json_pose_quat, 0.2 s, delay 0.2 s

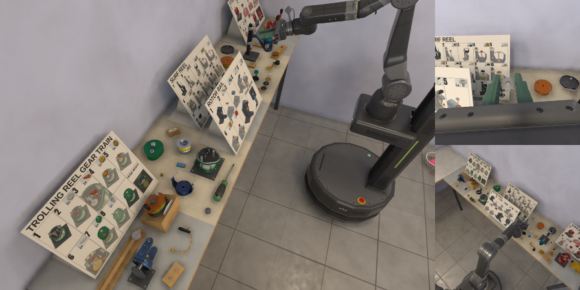R 740 80 1104, 91 24 -34, 25 -97 -1, 24. Base. Camera 375 1352 1822, 27 -57 -77, -90 -43 0
{"arm": {"position": [0.740, 0.080, 1.104], "rotation": [0.075, -0.811, -0.100, -0.571], "gripper": 0.024}, "base": [0.000, 0.000, 0.000]}

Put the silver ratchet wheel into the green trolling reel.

{"arm": {"position": [0.739, 0.079, 1.105], "gripper": 0.000}, "base": [0.028, 0.025, 0.007]}
